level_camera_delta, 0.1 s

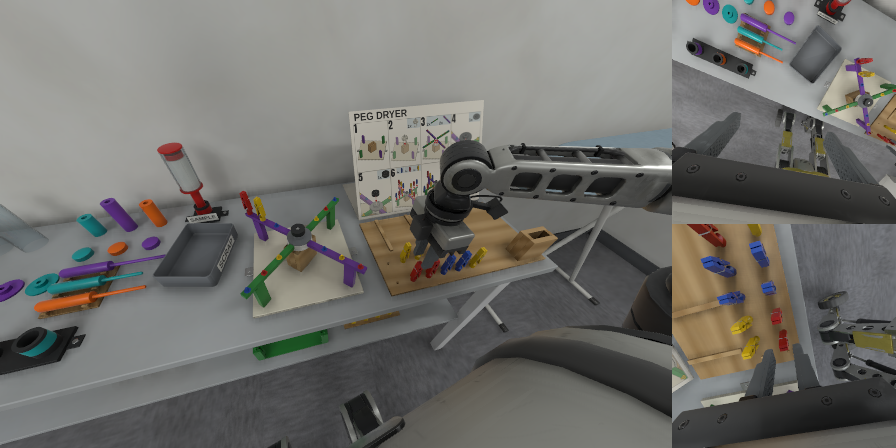R 182 377 282, 0 100 0, 23 0 -97, 24. L -371 51 188, 0 100 0, 91 0 41, 110. Base. Head -24 45. Camera 475, 0 71 71, 100 0 0

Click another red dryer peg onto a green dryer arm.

R501500500500500500500 L500500500 B500500500
